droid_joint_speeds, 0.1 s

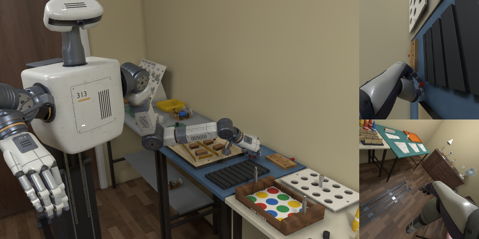R joints 35 80 -6 126 -103 89 -143, 444 -368 369, 0 0 -100, 100 0 0, 96, tips 15 -12 123, 21 106 124, 4 106 125, -13 107 122, -28 104 102. L joints -14 23 40 98 3 -56 -18, 332 680 13, -21 54 -81, -93 -36 0, 4, tips 15 -34 123, 16 -62 124, 6 -44 70, -10 -40 63, -21 -39 57. Torso joints 728. Base. Camera 1075 -665 751, -62 71 -34, 76 65 -5

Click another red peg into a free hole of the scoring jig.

[0.02, -0.01, -0.01, 0.00, -0.01, 0.01, 0.00, 0.00, 0.000, 0.000, 0.000, 0.000, 0.000, 0.000, 0.000, 0.000, 0.000, 0.000, 0.000, 0.000, 0.000, 0.000, 0.000, 0.10, -0.15, -0.14, -0.06, -0.67, 0.13, 0.10, 0.97, -0.001, -0.034, -0.008, 0.009, 0.024, -0.008, 0.001, 0.000, -0.048, 0.001, -0.014, -0.035, 0.000, -0.009, -0.018, 0.000, 0.000, 0.000, 0.00]
